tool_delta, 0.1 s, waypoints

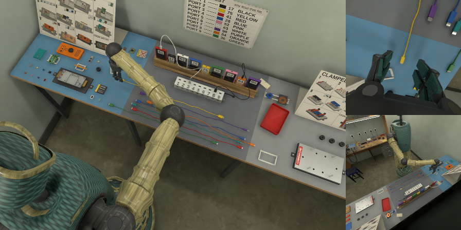R -298 1360 817, -1 100 1, -38 0 -92, 62. Base. Camera 2242, 0 93 38, 100 0 0

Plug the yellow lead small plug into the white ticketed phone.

R500500504501500498460 B500500500
